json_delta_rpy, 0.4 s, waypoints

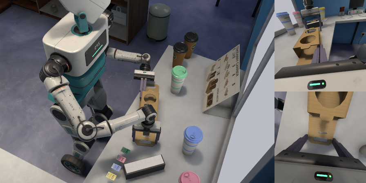R 504 -149 13, 0 0 -100, 95 32 0, 111. L 369 109 32, 30 -90 -30, -95 -32 0, 2. Base. Camera 722 -887 1334, -23 60 -77, 91 42 5

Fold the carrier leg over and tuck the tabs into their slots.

{"right": {"position": {"x": -0.3, "y": -1.4, "z": -1.0}, "rotation": {"roll": -0.1, "pitch": 0.1, "yaw": 0.7}, "grip": 0.79}, "left": {"position": {"x": 2.5, "y": 2.2, "z": 1.1}, "rotation": {"roll": 0.6, "pitch": -0.1, "yaw": 0.5}, "grip": 0.00}}
